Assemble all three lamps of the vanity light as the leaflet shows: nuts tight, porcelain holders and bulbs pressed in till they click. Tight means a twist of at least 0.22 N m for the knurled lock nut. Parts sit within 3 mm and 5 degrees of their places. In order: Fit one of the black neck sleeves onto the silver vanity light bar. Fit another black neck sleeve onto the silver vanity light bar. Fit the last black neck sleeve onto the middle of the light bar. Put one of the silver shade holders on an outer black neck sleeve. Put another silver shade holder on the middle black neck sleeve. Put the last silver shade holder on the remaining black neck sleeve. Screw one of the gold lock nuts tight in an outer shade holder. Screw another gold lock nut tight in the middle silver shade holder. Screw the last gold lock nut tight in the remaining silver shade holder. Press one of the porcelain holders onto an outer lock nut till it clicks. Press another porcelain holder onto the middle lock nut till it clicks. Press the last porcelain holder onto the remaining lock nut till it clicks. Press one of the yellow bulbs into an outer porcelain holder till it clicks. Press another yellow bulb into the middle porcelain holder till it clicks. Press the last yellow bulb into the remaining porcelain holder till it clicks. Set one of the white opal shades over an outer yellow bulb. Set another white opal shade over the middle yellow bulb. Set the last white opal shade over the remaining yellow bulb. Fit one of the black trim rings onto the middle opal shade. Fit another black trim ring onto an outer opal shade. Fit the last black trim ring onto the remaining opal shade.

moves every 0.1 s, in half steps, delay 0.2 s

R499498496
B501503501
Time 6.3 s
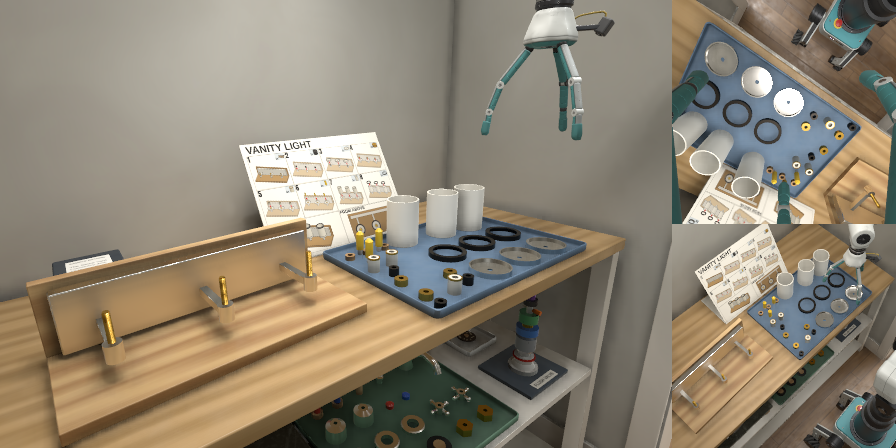C517 R594521448500600500423500437175t500404700i583548700m417548700e683448449

B503513504
B506526508
B509539511
B512550515
B514559518
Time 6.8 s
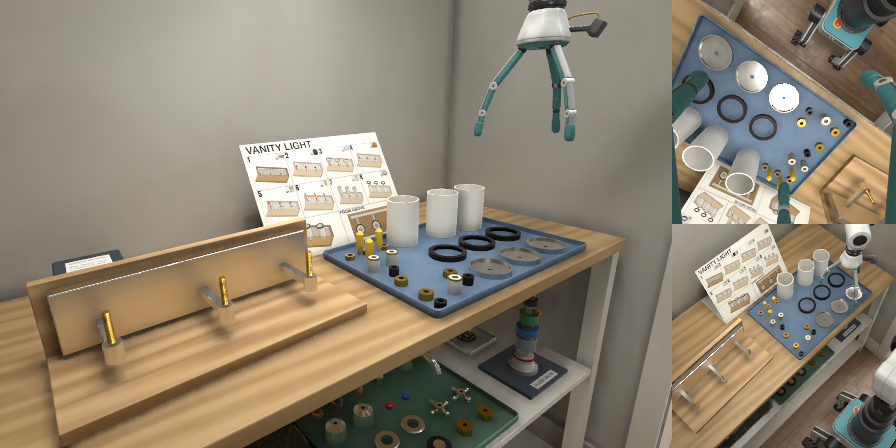C517 R585521445499600499424499435175t500404700i583548700m417548700e671447446

B515563519
B515565520
B515564520
B515562519
B513556517
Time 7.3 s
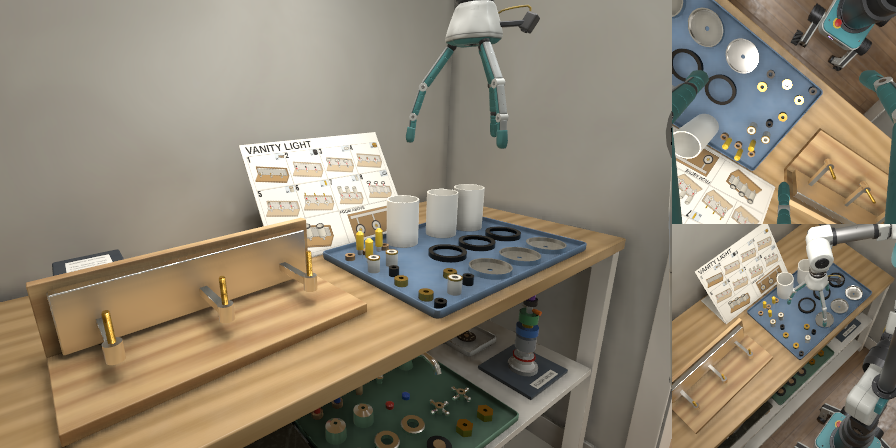C517 R547521425500600500428500430175t500404700i583548700m417548700e635447434

B511548515
B509536512
B506524508
B503511504
hold
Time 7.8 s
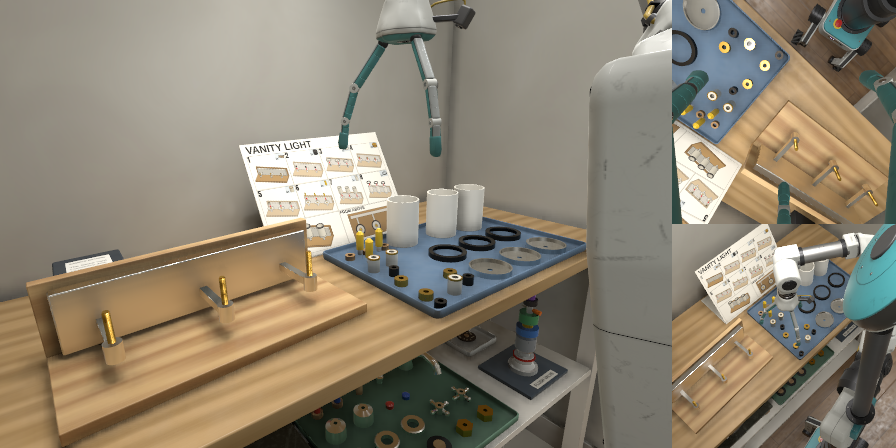C517 R522521411501600500432500427175t500404700i583548700m417548700e612448425

hold
hold
hold
hold
R494496491
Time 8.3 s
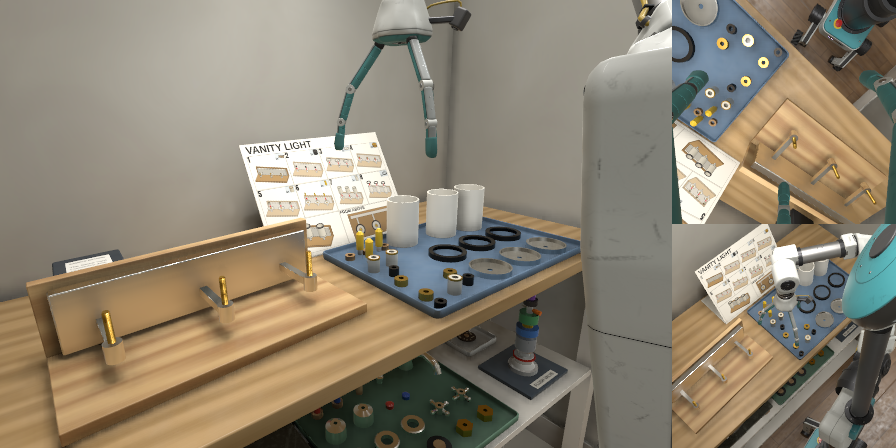C517 R523521413500600499432499427175t500404700i583548700m417548700e611448425

hold
hold
hold
hold
hold
R504496501
